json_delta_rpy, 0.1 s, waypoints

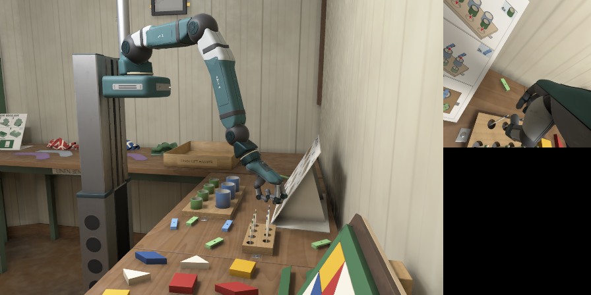R 568 -303 109, 0 0 -100, 85 -53 0, 6, tips 18 31 106, 18 62 107, 6 43 74. Base. Camera 535 -1296 456, -11 98 -17, 99 11 0

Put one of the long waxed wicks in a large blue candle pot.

{"arm": {"position": {"x": 0.3, "y": 0.1, "z": 0.1}, "rotation": {"roll": 0.0, "pitch": 0.1, "yaw": 0.0}, "thumb": {"thumb_x": -0.2, "thumb_y": 0.1, "thumb_z": -0.5}, "index": {"index_x": -0.1, "index_y": 0.2, "index_z": 0.1}, "middle": {"middle_x": 0.1, "middle_y": 0.0, "middle_z": 0.3}}}
